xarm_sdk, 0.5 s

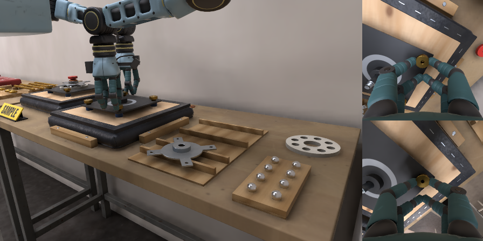R 265 -81 84, 1 0 -100, -76 -65 -1, 18, tips 18 -17 130, 19 18 131, -19 5 126, -19 -6 126. L 432 29 85, -1 -1 -100, 92 40 -1, 20, tips 18 17 132, 19 -19 131, -19 -5 128, -19 6 128. Base. Camera -182 -669 255, 76 58 -30, 60 -80 -3
right.set_servo_cartesian([265.0, -80.7, 84.3, -179.7, 0.0, -49.4])
right.set_gripper_position(136)
right.move_thumb(18.5, -16.5, 129.7)
right.move_index(18.6, 17.5, 130.5)
right.move_middle(-18.6, 5.2, 125.8)
right.move_ring(-18.6, -5.6, 125.5)
left.set_servo_cartesian([431.6, 29.4, 85.2, -179.6, 0.2, 113.3])
left.set_gripper_position(151)
left.move_thumb(18.5, 17.4, 131.5)
left.move_index(18.6, -18.6, 131.5)
left.move_middle(-18.6, -5.0, 127.8)
left.move_ring(-18.6, 6.2, 127.6)
base.move(0.0, 0.0, 0.0)

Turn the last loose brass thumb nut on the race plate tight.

right.set_servo_cartesian([274.6, -77.5, 85.0, -180.0, -0.1, -78.5])
right.set_gripper_position(24)
right.move_thumb(18.5, 3.1, 122.0)
right.move_index(18.6, -12.5, 115.5)
right.move_middle(-18.6, -8.8, 118.1)
right.move_ring(-18.6, 8.8, 117.9)
left.set_servo_cartesian([424.5, 27.8, 85.7, -179.9, 0.1, 90.3])
left.set_gripper_position(27)
left.move_thumb(18.5, -7.0, 120.6)
left.move_index(18.6, 15.2, 114.5)
left.move_middle(-18.6, 15.0, 115.4)
left.move_ring(-18.6, -12.8, 116.6)
base.move(-0.1, 0.0, 0.0)
